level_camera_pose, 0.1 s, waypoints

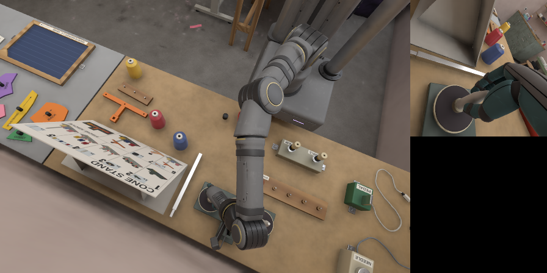R 57 682 49, -1 100 0, -50 -1 86, 17, tips 14 24 104, 18 54 106, 3 53 105. Base. Camera 761, 5 93 36, 100 -5 0
R514670262499600500450499586017t500500500i500500500m500500500 B500500500

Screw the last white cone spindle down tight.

R514670262499600500416499554025t500496500i500505499m500505500 B501500500
